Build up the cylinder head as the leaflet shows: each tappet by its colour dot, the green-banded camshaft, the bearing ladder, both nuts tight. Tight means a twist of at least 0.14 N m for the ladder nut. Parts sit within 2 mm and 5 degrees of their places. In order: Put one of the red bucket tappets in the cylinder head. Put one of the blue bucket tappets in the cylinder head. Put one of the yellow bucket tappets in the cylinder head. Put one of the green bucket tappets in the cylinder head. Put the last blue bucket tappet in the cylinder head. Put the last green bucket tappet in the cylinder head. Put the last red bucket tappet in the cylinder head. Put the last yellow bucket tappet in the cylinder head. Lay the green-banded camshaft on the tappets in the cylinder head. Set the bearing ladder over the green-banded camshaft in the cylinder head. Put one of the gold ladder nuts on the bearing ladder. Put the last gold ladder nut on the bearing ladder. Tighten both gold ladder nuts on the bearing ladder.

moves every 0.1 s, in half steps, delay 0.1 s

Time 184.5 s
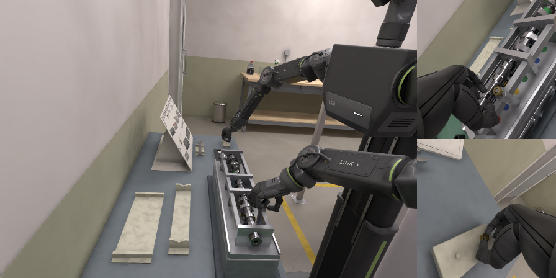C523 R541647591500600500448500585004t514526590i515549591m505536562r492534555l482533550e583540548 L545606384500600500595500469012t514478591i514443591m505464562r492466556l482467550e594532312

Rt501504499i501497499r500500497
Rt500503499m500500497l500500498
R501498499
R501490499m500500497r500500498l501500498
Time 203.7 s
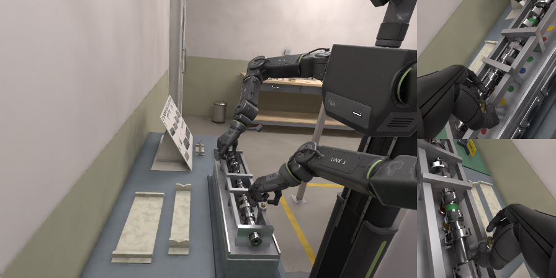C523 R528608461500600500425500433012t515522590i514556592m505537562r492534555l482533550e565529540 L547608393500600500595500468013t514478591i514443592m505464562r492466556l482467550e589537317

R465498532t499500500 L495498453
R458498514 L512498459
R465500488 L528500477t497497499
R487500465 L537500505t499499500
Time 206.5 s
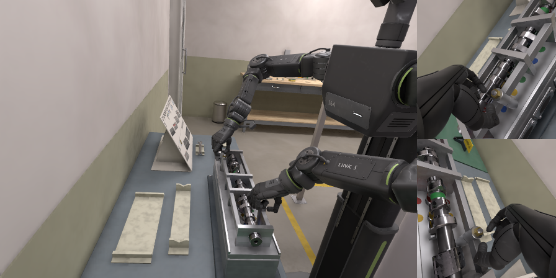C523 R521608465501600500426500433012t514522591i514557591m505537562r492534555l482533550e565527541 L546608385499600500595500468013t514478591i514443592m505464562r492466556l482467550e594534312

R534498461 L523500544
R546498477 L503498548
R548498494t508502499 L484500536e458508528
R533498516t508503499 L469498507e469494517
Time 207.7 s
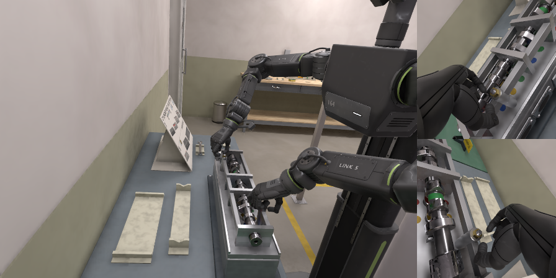C523 R521608464501600500426501433012t514522590i514556591m505537562r492534555l482533550e564527540 L547608385500600500595500468012t513478590i514443592m505464562r492466556l482467550e595535312

R542496469 L512498549
R550498487t507502500 L491500543e456512529
R548498505t511502500 L474500521
R521498526 L465500488
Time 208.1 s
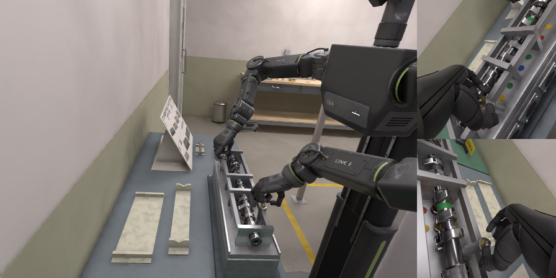C523 R525608460501600500426500433013t510521591i514557592m505537562r492534555l482533550e564529539 L549608393500600500595500468012t514478590i514443592m505464562r492466556l482467550e591538316

R497498541t501500500 L465498470
R473500538 L481498458
R459500526e492482497 L498498453
R456502508t499500500 L517500463
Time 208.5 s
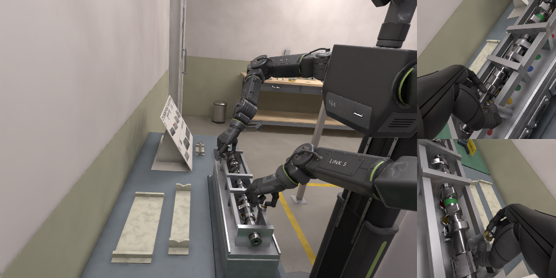C523 R527608464500600500426500433014t515522591i514561593m505537562r492534555l482533550e567528542 L545608389500600500595500468015t518481592i514443592m505464562r492466556l482467550e590536315

R466500480i500497499 L533500483
R492500461i500499500 L542500510
R515496454 L538498530
R538496465 L519500545
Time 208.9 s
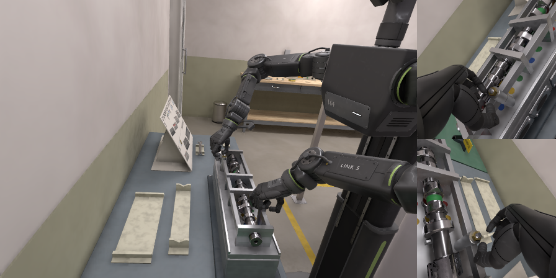C523 R520608463501600500426501433012t514522591i514556592m505537562r492534555l482533550e564527539 L548608386500600500595500468013t514478590i514443592m505464562r492466556l482467550e595535312

R549498477 L499500547e456514529
R552498498t510501499 L480500529i501504499
R543498515t514501500 L469498504i500501499
R510498534 L466498477
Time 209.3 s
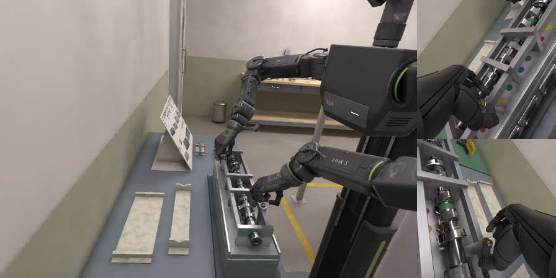C523 R526608460501600500426500433012t511522591i514556592m505537562r492534555l482533550e564530539 L548608393500600500595500468013t514478590i514443592m505464562r492466556l482467550e590538316

R484500542t501500500 L472498460
R462500532t498500500 L491498454
R449500522i499500500e485486489 L505500452
R450502519e484488488 L508502471
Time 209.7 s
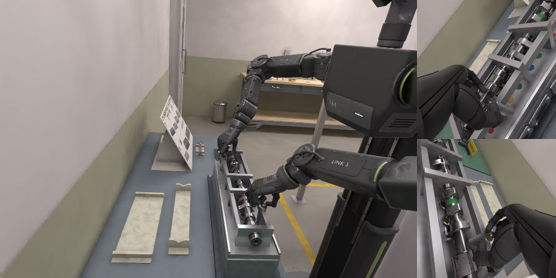C523 R528608463501600499427500432012t516522590i516557592m505537562r492534555l482533550e567528542 L545607388499600500595501469014t517479591i514443591m505464562r492466556l482467550e591536315

hold
hold
R504496502
L510498496
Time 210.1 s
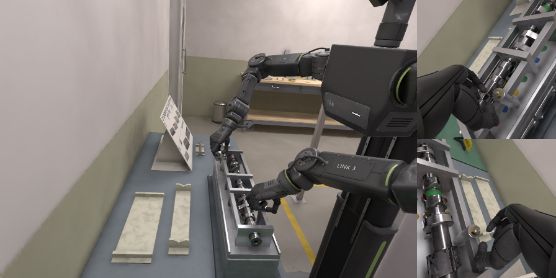C523 R520609467501600500426501433012t514523590i514557592m505537562r492534555l482533550e566527541 L544608385500600500595500468012t514478590i514443591m505464562r492466556l482467550e594534312

hold
R506498492500498500500 L503498503500508500500
R512498486500494500500 L504498516500522500500
R519498482500490500500 L509498524500532500500
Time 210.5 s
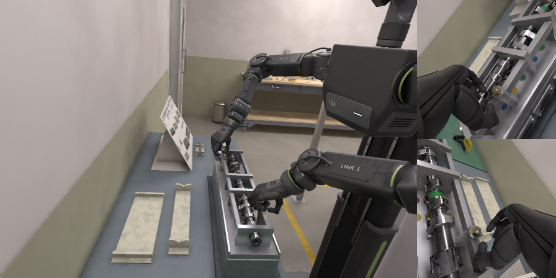C523 R522608466500600500426500433012t514523590i514557592m505537562r492534555l482533550e566527541 L546608384499600500595501467012t514478590i514443591m505464562r492466556l482467550e595534312

R521500481500490500500 L511500527500536500500
R518500484 L510500520500528500500
R512500489500496500500
L504500504
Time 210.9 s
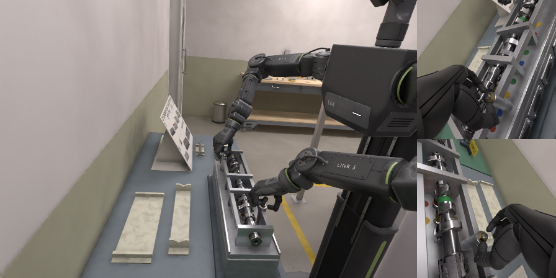C523 R524608463500600500429500429012t514523590i514557592m505537562r492534555l482533550e565527540 L547608388499600500587500451012t514478590i514443591m505464562r492466556l482467550e593533313

L504500502500502500500
hold
hold
R503498500 L503498500
hold
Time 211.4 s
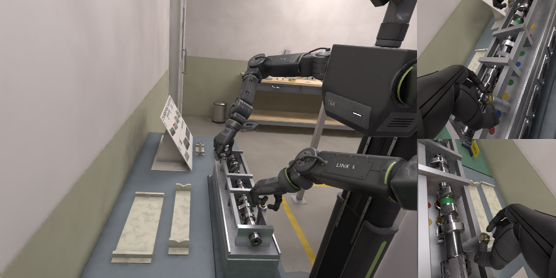C523 R525608462501600500430500429012t514523590i514557592m505537562r492534555l482533550e565527540 L547608389500600500585500448012t514478590i514443591m505464562r492466556l482467550e593533313

hold
L501498501
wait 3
Rt500503500i500497500 Lt500498500i500502500
Rt500505500i501495500 Lt500495500i500504500
Ri501495500
